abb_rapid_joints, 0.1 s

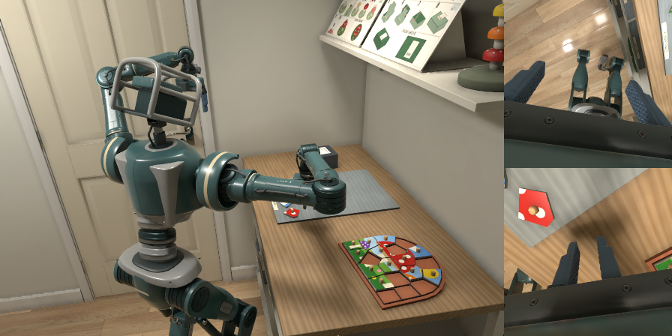R joints 112 86 -113 125 -90 89 20, 336 -371 85, -1 -1 -100, 31 -95 1, 25. L joints 153 31 -120 90 -39 99 -131, 386 158 388, 0 0 -100, 0 -100 0, 110. Torso joints 358. Base. Camera -760 -851 834, 75 49 -44, 52 -85 -7
T_ROB_R: MoveAbsJ [112.2,86.3,-112.9,124.5,-89.6,89.3,19.8], vmax, fine, tool0;
T_ROB_R: g_MoveTo 24.8;
T_ROB_L: MoveAbsJ [152.9,30.7,-120.0,90.5,-39.1,99.1,-130.6], vmax, fine, tool0;
T_ROB_L: g_MoveTo 110.0;
Set_torso [357.7];
Set_base [0.0,0.0,0.0];

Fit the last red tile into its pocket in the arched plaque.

T_ROB_R: MoveAbsJ [114.8,76.5,-118.3,125.3,-87.9,83.8,29.1], vmax, fine, tool0;
T_ROB_L: MoveAbsJ [153.0,30.7,-120.0,90.2,-39.0,99.3,-130.7], vmax, fine, tool0;
Set_torso [356.4];
Set_base [0.1,0.1,0.0];
